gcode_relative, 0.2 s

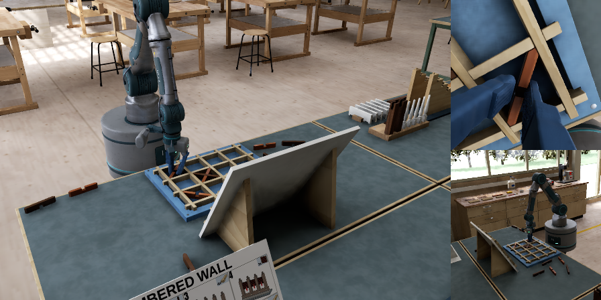R 341 -167 19, -5 -1 -100, -92 -38 5, 16. Base. Camera 1267 -1145 825, -50 72 -47, 82 57 0

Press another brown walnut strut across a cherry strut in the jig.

G91 G1 X-2.4 Y-2.3 Z21.2 A0.1 B-0.4 C-0.5 S16.0
